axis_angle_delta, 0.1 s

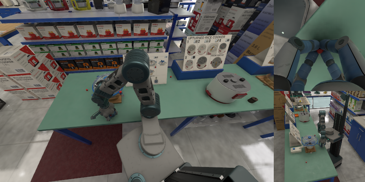R 365 168 882, 0 0 -100, 92 -40 0, 10, tips 0 -11 157, 13 0 157, 0 17 158, -16 0 157. Base. Head -28 51. Camera 7 127 1551, 56 -30 -78, -47 -88 0

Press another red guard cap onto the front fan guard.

position: 0.0 0.0 1.2; gripper: 0.0; thumb: 0.0 1.3 -0.7; index: -1.8 0.0 -1.1; middle: 0.0 -1.9 -1.1; ring: 1.7 0.0 -1.0
base: 0.0 0.0 0.0
head: 0.1 0.0
